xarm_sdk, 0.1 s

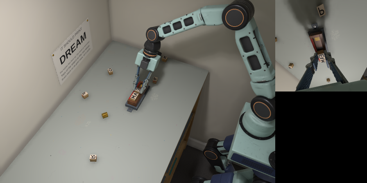R 577 5 896, 11 35 -93, -99 -1 -12, 25. Base. Camera 204 816 1916, 27 -59 -76, -90 -43 1
arm.set_servo_cartesian([576.7, 4.5, 895.5, -172.4, 20.1, -86.8])
arm.set_gripper_position(154)
base.move(0.0, 0.0, 0.0)

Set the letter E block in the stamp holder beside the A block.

arm.set_servo_cartesian([575.8, 4.1, 893.5, -173.4, 19.7, -87.1])
arm.set_gripper_position(0)
base.move(0.0, -0.1, 0.0)
